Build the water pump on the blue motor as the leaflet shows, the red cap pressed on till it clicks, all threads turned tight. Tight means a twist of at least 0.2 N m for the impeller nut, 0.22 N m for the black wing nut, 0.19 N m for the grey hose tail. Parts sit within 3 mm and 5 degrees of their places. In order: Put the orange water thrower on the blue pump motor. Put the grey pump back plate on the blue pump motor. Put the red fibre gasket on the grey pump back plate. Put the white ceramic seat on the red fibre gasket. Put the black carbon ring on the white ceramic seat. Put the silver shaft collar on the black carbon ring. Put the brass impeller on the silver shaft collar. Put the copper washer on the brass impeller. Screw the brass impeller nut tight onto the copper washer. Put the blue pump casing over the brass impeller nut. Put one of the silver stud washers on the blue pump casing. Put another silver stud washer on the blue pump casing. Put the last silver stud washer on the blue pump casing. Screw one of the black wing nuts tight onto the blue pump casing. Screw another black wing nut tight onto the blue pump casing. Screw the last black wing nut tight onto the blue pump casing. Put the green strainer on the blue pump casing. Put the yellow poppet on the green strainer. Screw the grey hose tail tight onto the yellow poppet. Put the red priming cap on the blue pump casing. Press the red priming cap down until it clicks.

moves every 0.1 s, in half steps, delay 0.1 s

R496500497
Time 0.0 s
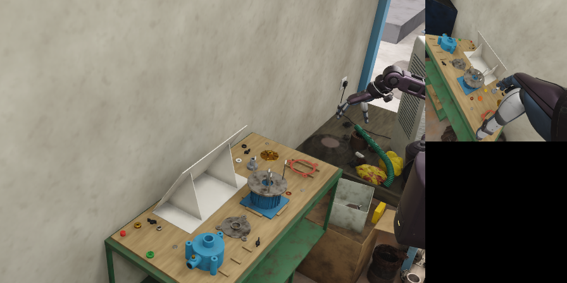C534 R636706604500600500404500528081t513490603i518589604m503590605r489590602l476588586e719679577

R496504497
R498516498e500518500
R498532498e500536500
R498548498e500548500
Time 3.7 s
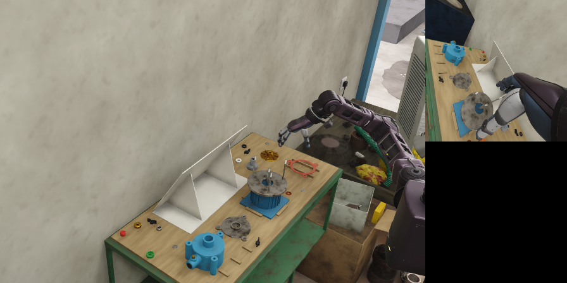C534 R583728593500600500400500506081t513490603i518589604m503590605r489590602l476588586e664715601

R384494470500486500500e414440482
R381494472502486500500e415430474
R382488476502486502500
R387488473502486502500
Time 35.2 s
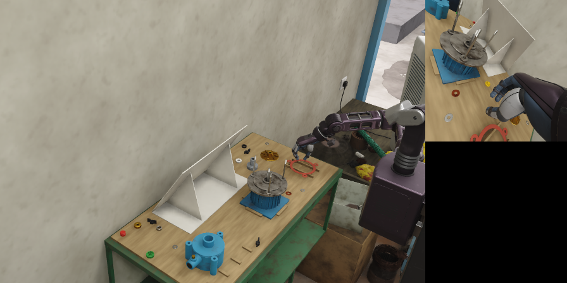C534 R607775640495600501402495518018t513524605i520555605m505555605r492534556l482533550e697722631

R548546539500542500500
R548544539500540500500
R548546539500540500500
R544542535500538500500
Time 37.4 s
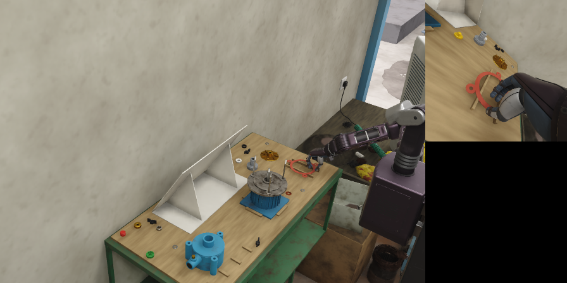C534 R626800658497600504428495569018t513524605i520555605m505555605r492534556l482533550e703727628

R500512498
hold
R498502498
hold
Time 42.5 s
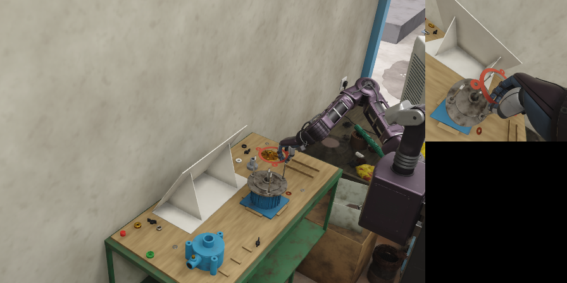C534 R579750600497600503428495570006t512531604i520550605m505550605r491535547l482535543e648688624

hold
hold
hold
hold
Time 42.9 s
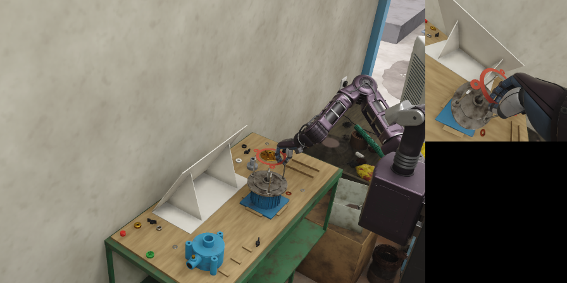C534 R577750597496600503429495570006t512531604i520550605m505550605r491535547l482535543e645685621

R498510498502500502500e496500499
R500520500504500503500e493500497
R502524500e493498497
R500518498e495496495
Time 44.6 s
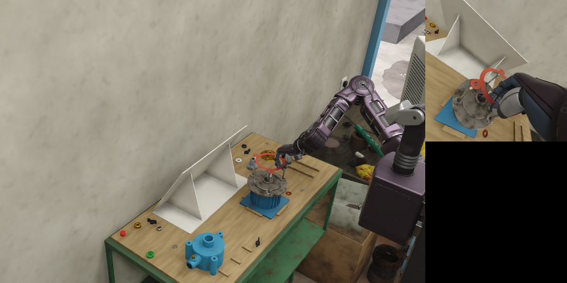C534 R577757598495600504429493570006t512531604i520550605m505550605r491535547l482535543e642685620

R501502496
hold
hold
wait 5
R501516496
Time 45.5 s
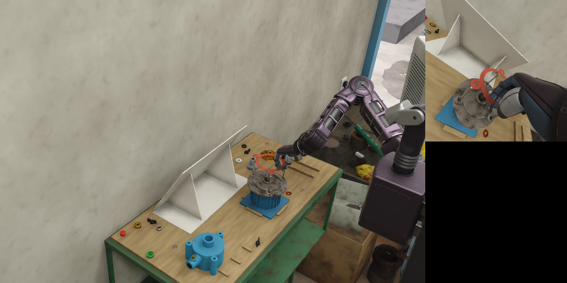C534 R577757597495600504429493570006t512531604i520550605m505550605r491535547l482535543e642686620

R501534496
R500550498
R498558498
R498560498e478538506
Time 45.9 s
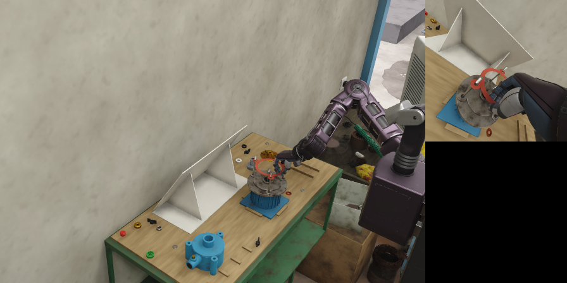C534 R577765597495600504429493570006t512531604i520550605m505550605r491535547l482535542e640690621

R500558498e481534505
R500548498
R501538496t502511496i499494498m500494497r500501500
R501522496t501504499i500498499m500498499
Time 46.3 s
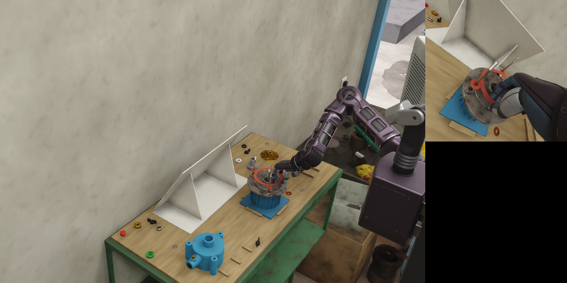C534 R577776598495600504429493570006t512531604i520550605m505550605r491535547l482535542e635697622

R500510498t500499500i500501500m500501500r500499500
R500504498t500497500i500503500m500503500r500499500
Ri500503500m500503500
hold
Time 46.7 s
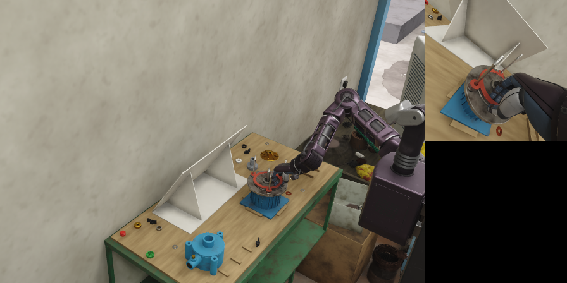C534 R577778597495600504429493570011t513529604i520552605m505552605r491535547l482535542e634700622

Rt500498500i500500501r500500502l500499502
Rt500498500r500500503
Rt500498500i500499500r500499503l501498505
Rt500498500i500500499r500499505l501499503
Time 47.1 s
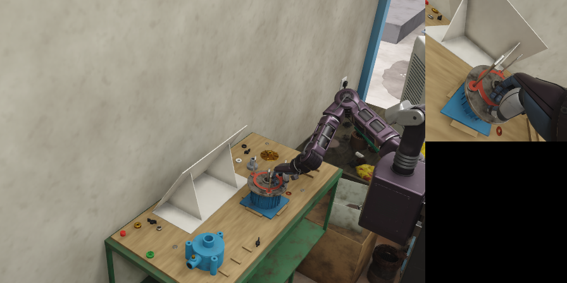C534 R577778597495600504429493570014t513527604i520553606m505553605r491535550l481534544e634700622

R501486496
R501464496i500501500r500500504l500500501
R500438498t500490500i500511500m500510500r500500502l500500501e525454499
R502414502500498502500l500500501e538438495
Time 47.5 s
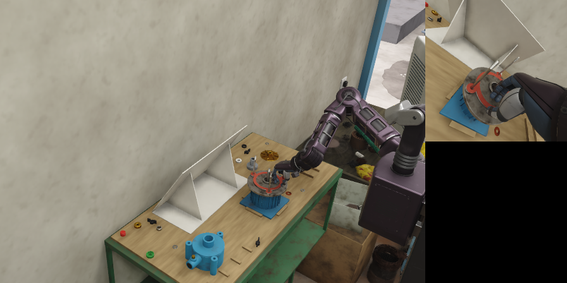C534 R577774597495600504429493570016t512525604i520553605m505554605r491534555l482533547e635698622

R511404518500496500500l500500501
R525412539500494500500l500500501
R537438564500490498500l500500501
R546470582498488498500
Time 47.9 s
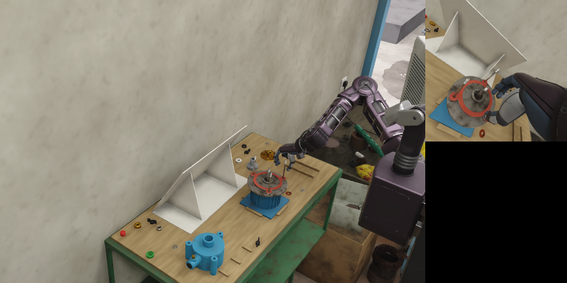C534 R580756603494600504427493567035t512516604i520563605m505563605r491534555l482533549e647687623

R548504592498488498500l501500501e612552543
R548528590498488498500e606578542
R547544588500488498500e598588533
R547550586500488498500e590578519
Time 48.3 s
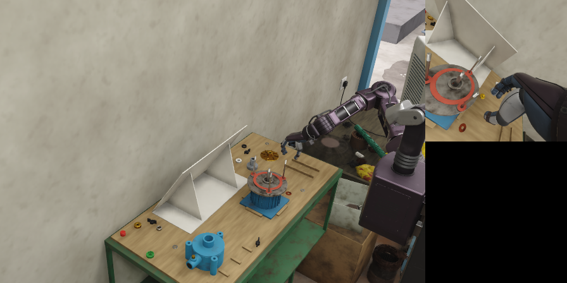C534 R590758621496600502421495561036t512515604i520564605m505563605r491534555l482533550e668695631

R547552584500488498500
R545550584500488498500e571556501
R545550584500488498500
R547550586500488498500
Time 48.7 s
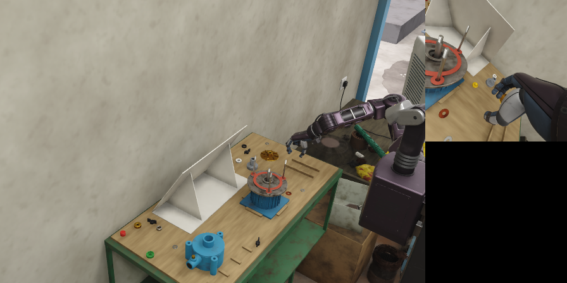C534 R599768639497600501416496554036t512515604i520564605m505563605r491534555l482533550e684708633

R545550586500488500500
R545550584500488500500
R545550584502488500500
R545550584502488498500
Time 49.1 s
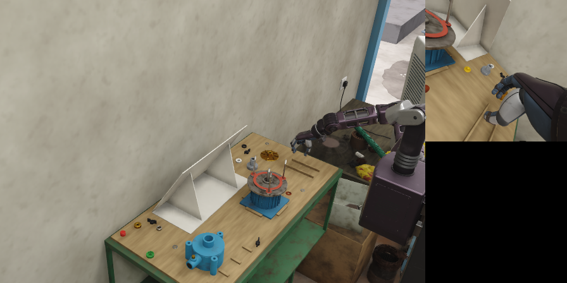C534 R609779657497600500412497547036t512515604i520564605m505563605r491534555l482533550e692715632

R546548582502488498500
R541544575502488500500
R533536563502490500500
R525528550502492500500
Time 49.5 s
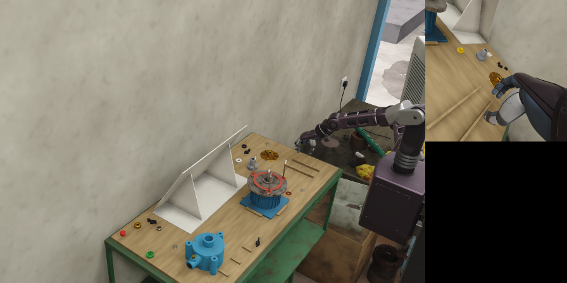C534 R617788673497600501408497540036t512515604i520564605m505563605r491534555l482533550e693719632

R517518530
R508508512
hold
hold
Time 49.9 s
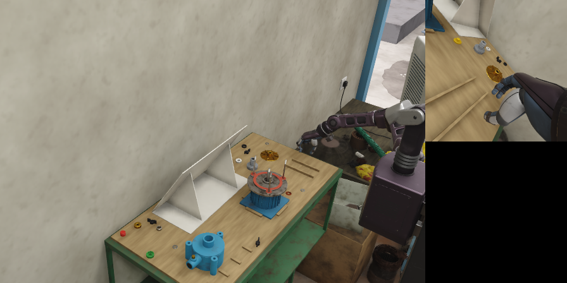C534 R620792679497600501407497537036t512515604i520564605m505563605r491534555l482533550e691722633

hold
B500500501
B501496507
B502489519
B504480533
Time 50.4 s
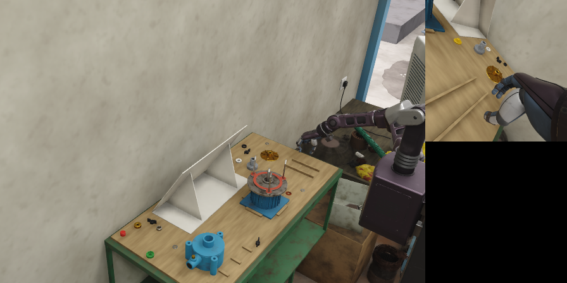C534 R619792678497600501407497537036t512515604i520564605m505563605r491534555l482533550e690722633

B506473546
B507466557
B509461568
B510458574
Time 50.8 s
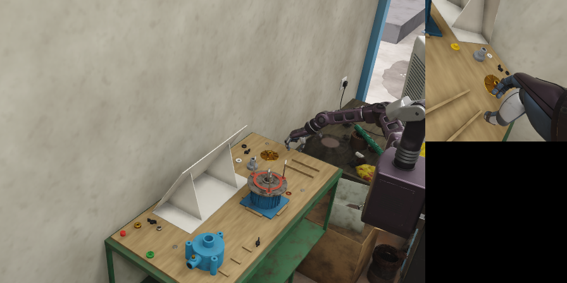C534 R604791682497600501403497525036t512515604i520564605m505563605r491534555l482533550e680722645

B511455578
B511454579
B511455578
B511458573
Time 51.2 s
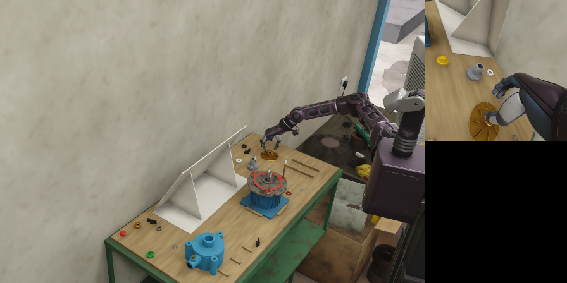C534 R576792683497600500400497503036t512515604i520564605m505563605r491534555l482533550e658722664

B509461567
B508466560
B506472549
B505480535
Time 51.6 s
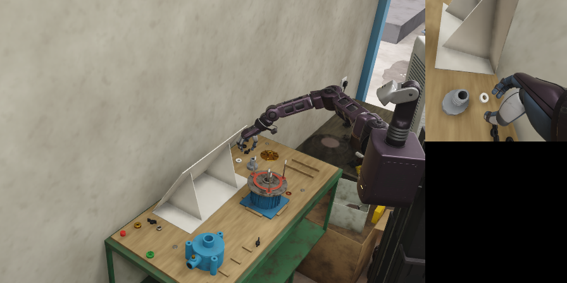C534 R551792678497600500401497484036t512515604i520564605m505563605r491534555l482533550e635722675

B502488521
hold
hold
hold
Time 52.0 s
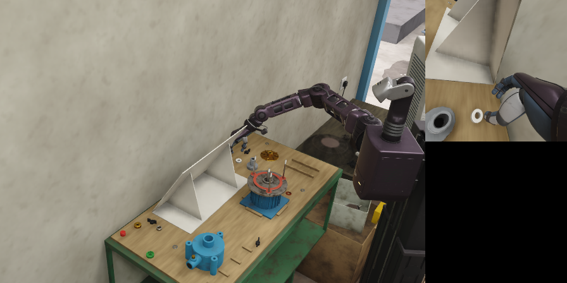C534 R541792675497600499403497477036t512515604i520564605m505563605r491534555l482533550e626722679

hold
hold
hold
hold
